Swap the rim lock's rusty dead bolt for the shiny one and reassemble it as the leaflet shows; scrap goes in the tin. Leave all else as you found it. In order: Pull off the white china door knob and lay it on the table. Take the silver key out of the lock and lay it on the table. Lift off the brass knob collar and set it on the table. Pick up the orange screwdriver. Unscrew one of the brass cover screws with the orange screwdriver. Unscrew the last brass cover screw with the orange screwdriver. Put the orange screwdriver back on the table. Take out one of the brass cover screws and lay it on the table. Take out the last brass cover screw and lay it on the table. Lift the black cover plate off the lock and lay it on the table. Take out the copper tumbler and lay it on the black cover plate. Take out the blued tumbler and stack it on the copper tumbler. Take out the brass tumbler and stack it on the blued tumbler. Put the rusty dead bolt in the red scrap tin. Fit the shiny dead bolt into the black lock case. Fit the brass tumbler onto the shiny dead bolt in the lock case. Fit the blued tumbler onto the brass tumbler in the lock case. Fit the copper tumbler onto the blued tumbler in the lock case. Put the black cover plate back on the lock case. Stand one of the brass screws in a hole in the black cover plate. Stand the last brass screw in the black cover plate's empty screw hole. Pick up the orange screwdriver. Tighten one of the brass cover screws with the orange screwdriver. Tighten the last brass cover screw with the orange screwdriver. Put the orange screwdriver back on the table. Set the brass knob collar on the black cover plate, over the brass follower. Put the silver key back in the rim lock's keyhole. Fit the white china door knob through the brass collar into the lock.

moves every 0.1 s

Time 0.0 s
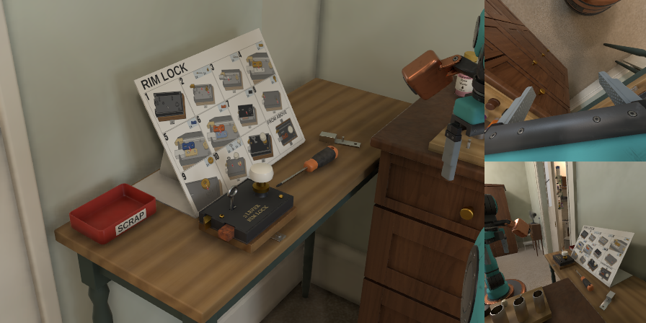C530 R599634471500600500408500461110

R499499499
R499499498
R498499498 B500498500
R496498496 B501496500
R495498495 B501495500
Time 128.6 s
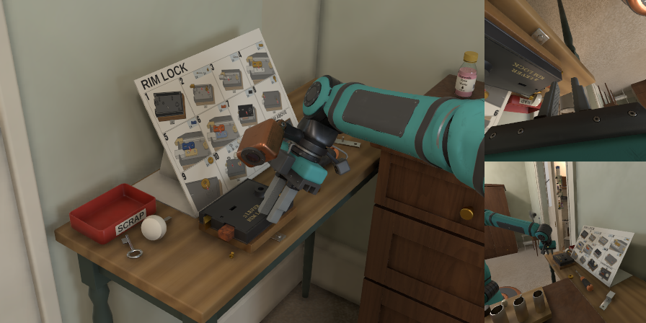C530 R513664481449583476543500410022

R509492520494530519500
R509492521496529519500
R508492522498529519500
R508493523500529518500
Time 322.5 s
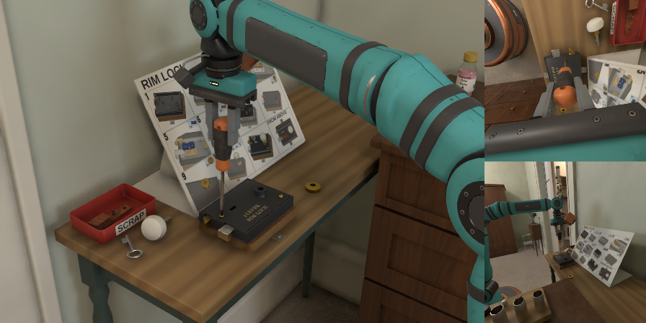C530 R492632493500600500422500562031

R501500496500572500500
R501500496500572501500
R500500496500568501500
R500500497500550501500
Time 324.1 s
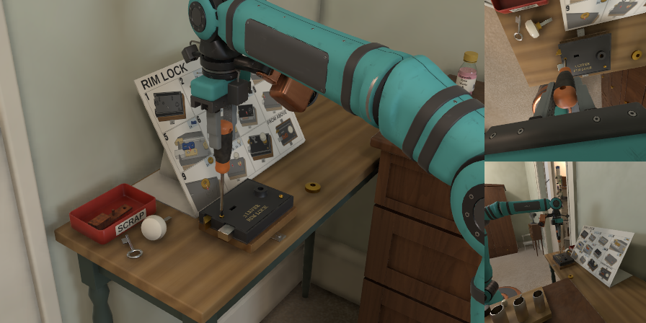C530 R492632491500600500559500581031

hold
hold
hold
R501496499501492501500
R501493500501481501500
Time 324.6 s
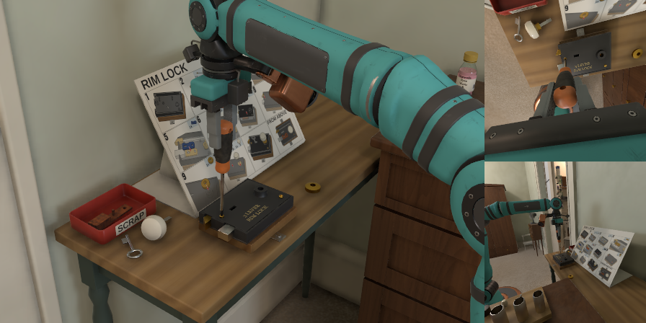C530 R492632491500600500558500581031

R502493500501462501500
R502494501500446501500
R502496502500435500500
R502498503501431500500
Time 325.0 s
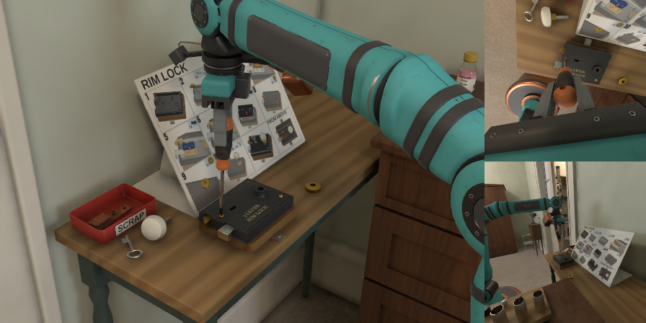C530 R492630491500600499510501599031

R501499503501429500500
R501501502501429500500
R500502502501428500500
R499504502501428500500
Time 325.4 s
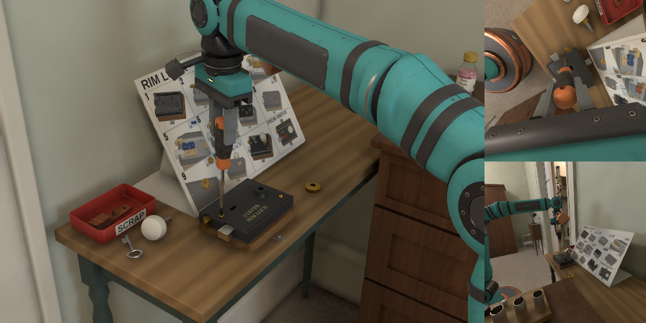C530 R492631492500600500435500576031

R498503502500428501500
R498502501500428501500
R498501501500436501500
R500500500500473501500
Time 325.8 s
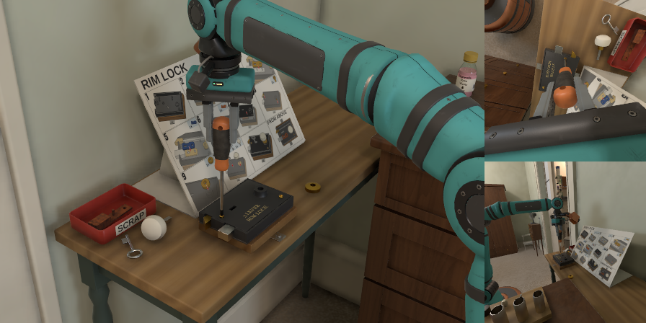C530 R491632493501600500400501507031

R501500499500517501500
R503500498500551501500
R503500498501566501500
R502500497501571500500
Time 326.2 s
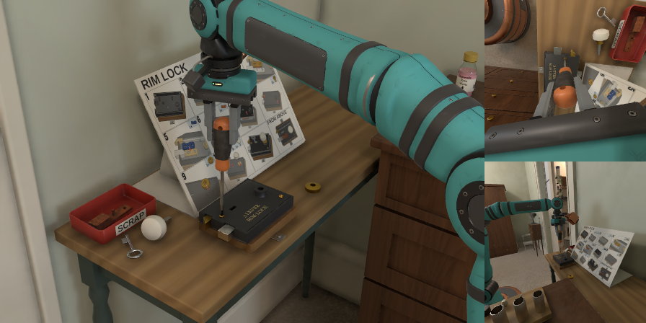C530 R492632493500600500405500530031

R502500497500572500500
R501500496500572500500
R501500496500573501500
R500500496501566501500
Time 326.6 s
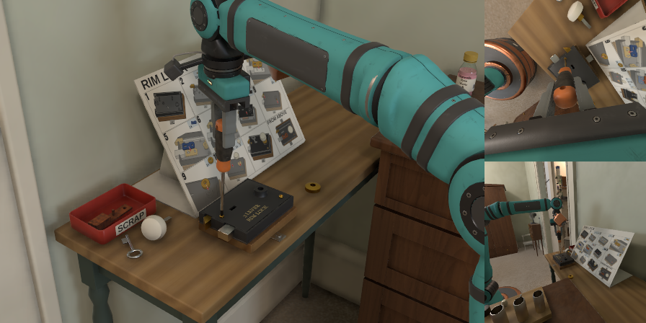C530 R492632492500600500464500593031

R500500497500546501500
hold
hold
hold
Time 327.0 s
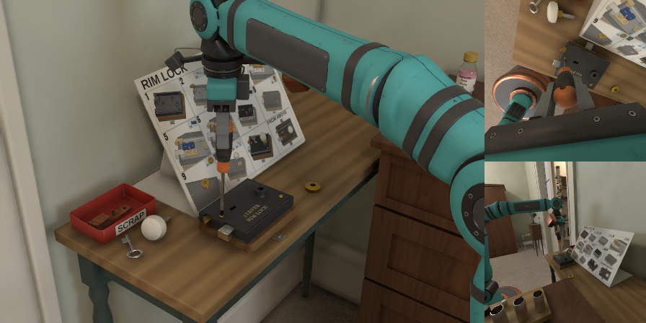C530 R492632491500600500502500600031

hold
R500497498500524501500
R500493498500543501500
R500493498501527501500
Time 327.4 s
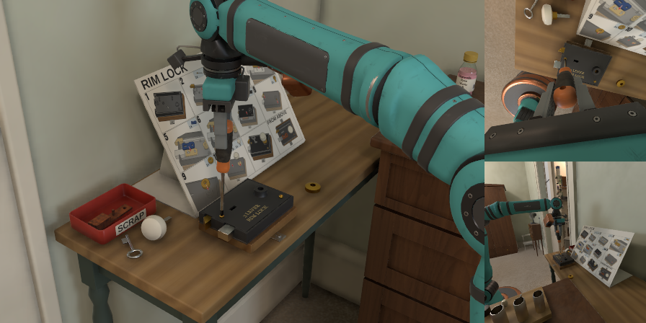C530 R492632491500600500523500597031

R501492499501489501500
R502492501501454501500
R502496502500437501500
R501500503500431500500
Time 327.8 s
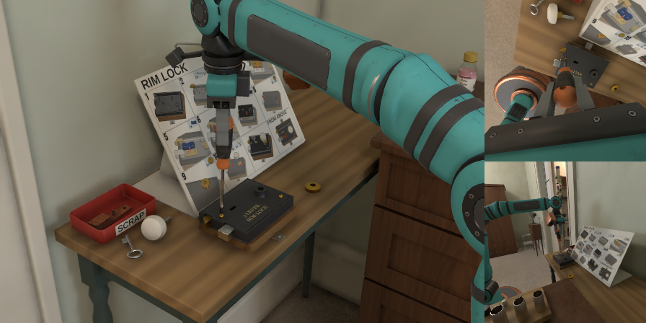C530 R492630491500600500494500600031

R500501503501429500500
R500502502501428500500
R499503502501428500500
R499504502500428500500
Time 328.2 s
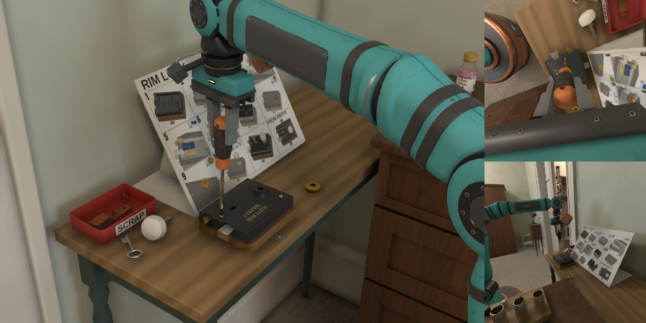C530 R492631492500600500424500565031

R498502502500428500500
R498501501500431501500
R499500500500465501500
R501500499501509501500
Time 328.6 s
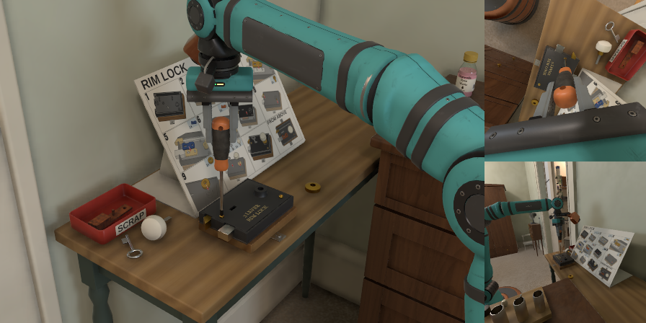C530 R491632493501600500400501498031

R503500498500546501500
R503500498500564501500
R503500497500570501500
R502500497500572500500
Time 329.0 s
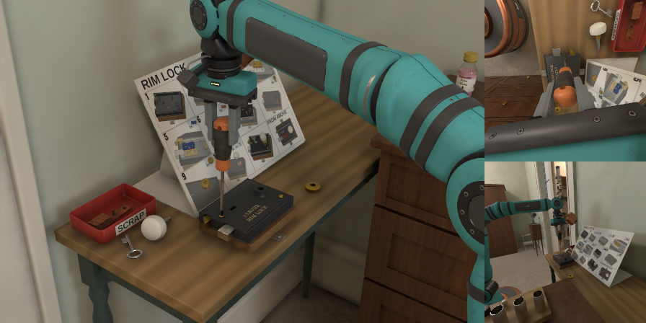C530 R492632493500600500415500552031

R502500496500573500500
R501500496500574500500
R500500496500571501500
R500500497500552501500
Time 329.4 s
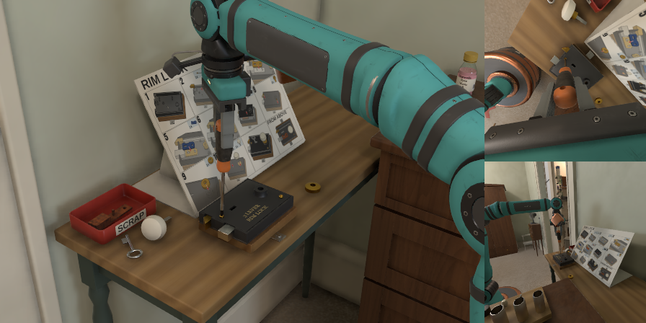C530 R492632492500600500478500597031

R500500498500530501500
hold
hold
hold
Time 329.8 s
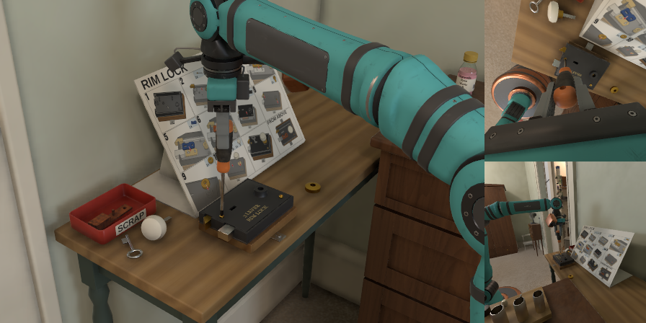C530 R492632491500600500501500600031

hold
R501500499500499501500
R501498500500494501500
R501490500
R501481501500495501500
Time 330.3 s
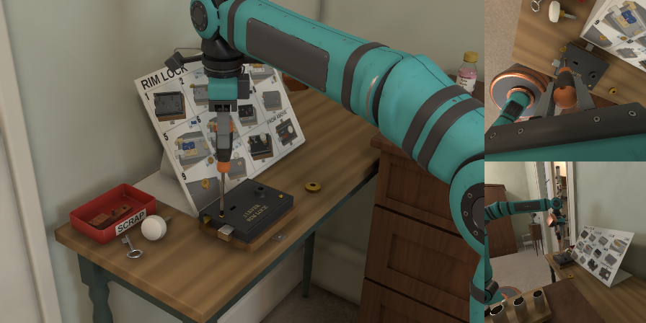C530 R492632492500600500497500600031

R506475506501496502500
R513474515500494503500
R523481531500490505500
R532489545499486507500
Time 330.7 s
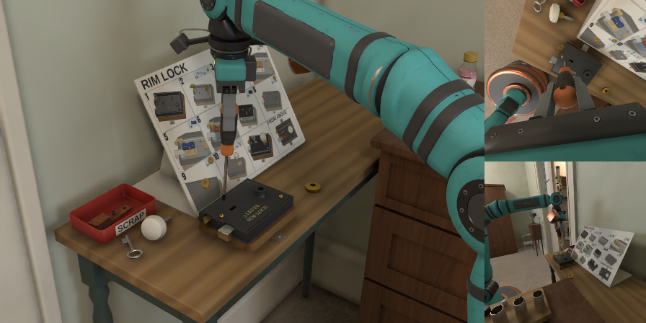C530 R495624496497600500490500600031

R538498554499482508500
R541504556498480509500
R541507556498478510500
R541511555497477510500
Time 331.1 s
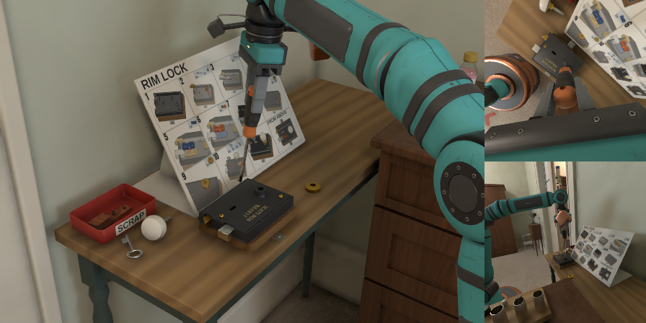C530 R506624512489599496472501596031

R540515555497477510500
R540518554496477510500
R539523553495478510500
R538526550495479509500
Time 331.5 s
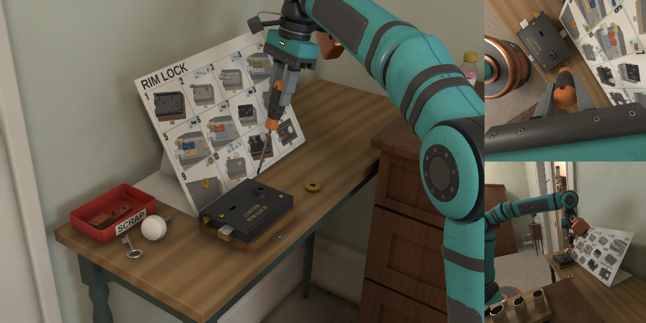C530 R520631532479597486445500584031

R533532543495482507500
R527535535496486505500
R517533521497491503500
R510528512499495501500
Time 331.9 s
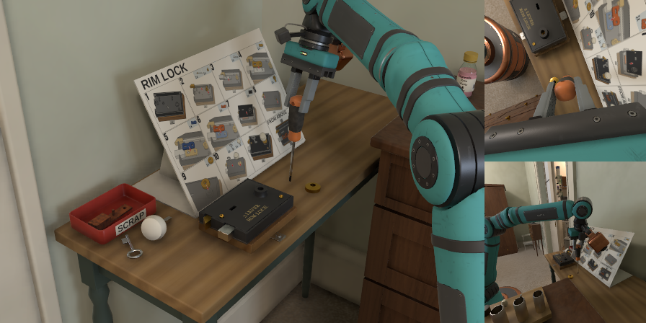C530 R530642545475594477431500573031

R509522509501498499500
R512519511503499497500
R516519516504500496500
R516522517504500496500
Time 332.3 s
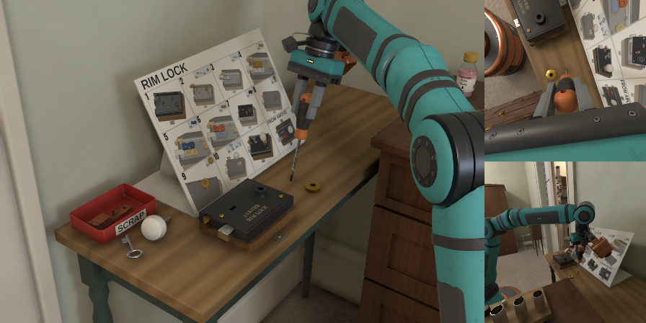C530 R534646549478595479430499571031

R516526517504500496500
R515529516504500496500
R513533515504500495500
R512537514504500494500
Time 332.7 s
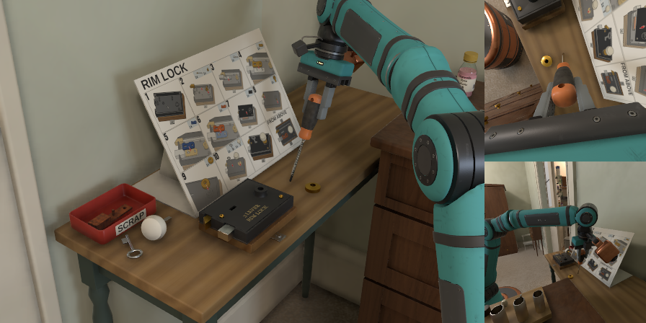C530 R540652555481597483430499571031

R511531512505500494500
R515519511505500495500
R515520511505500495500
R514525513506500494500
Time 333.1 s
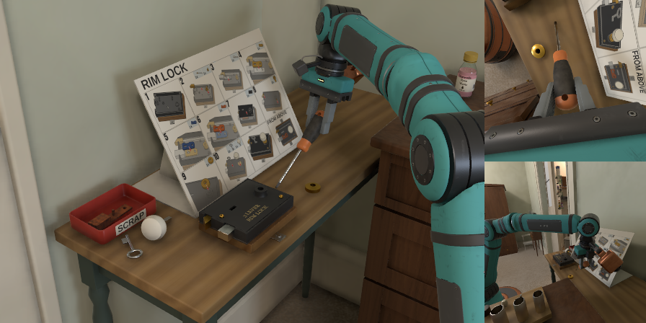C530 R544661559485598486430499571032

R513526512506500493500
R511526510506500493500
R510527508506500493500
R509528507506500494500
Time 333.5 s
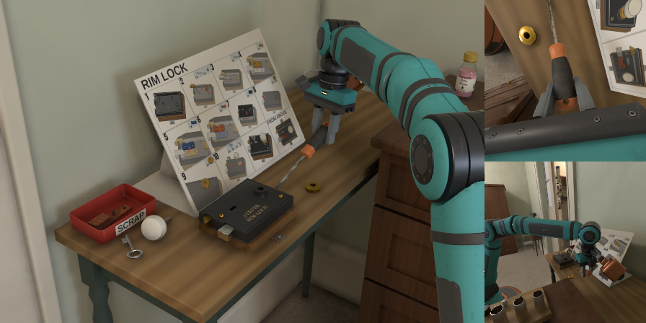C530 R548670563491599491430500571032

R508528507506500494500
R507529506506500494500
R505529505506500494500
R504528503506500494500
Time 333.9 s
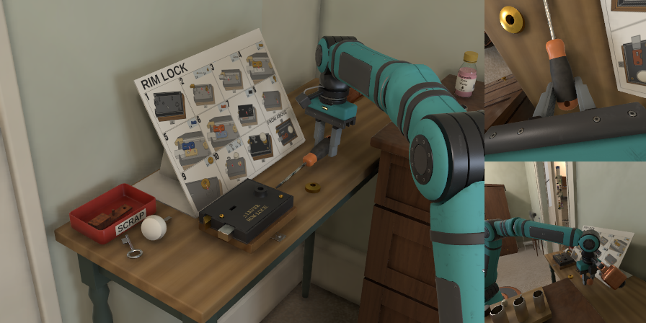C530 R550678565495600495430500571032

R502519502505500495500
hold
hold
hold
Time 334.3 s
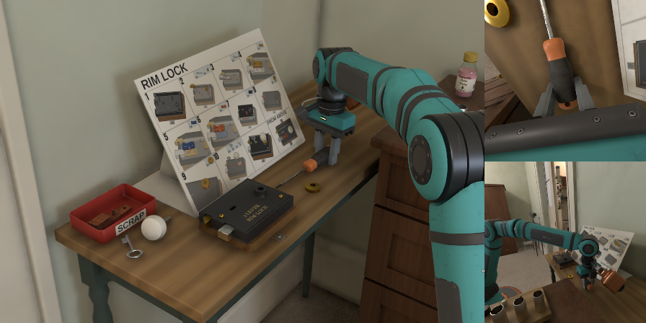C530 R551684566498600499430500571031

R500500499
hold
R500500499501500498515
hold
hold
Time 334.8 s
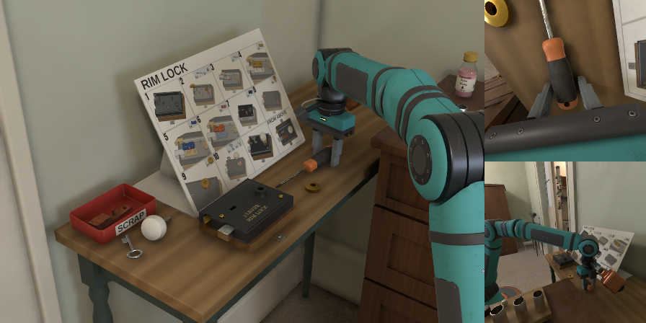C530 R551684566499600499430500571046

hold
R500491498
R500480499
R500468499
